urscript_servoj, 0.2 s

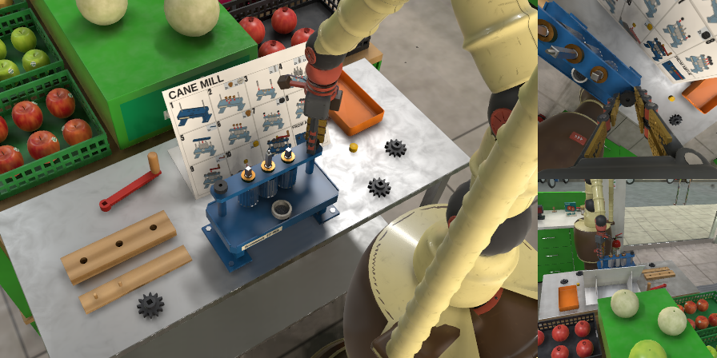R joints 2 5 39 106 0 30 137, 480 -11 218, 0 0 -100, 66 -75 0, 29. Torso joints 312. Base. Camera -171 591 1233, 48 -36 -80, -56 -83 3
servoj([0.0271, 0.0887, 0.6874, 1.8481, 0.0007, 0.5171, 2.3871])
rq_move(199)
set_torso([0.312])
set_base([0.000, 0.000, 0.0000])

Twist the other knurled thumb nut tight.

servoj([0.0277, 0.0894, 0.6879, 1.8480, -0.0013, 0.5170, 2.3882])
rq_move(170)
set_base([0.000, 0.000, -0.0002])
